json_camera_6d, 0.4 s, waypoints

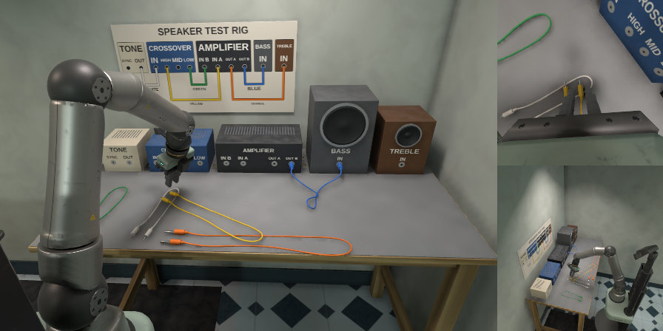R -243 49 1083, -25 73 64, 59 -41 70, 20. Base. Camera 1431, -3 -87 -49
{"arm": {"position": [-0.243, 0.049, 1.083], "rotation": [-0.771, -0.549, 0.323, 0.585, -0.411, 0.699], "gripper": 0.020}, "base": [0.000, 0.000, 0.000]}

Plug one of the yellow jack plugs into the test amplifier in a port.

{"arm": {"position": [-0.240, 0.085, 1.101], "rotation": [-0.793, -0.532, 0.295, 0.551, -0.422, 0.720], "gripper": 0.020}, "base": [0.000, 0.000, 0.000]}
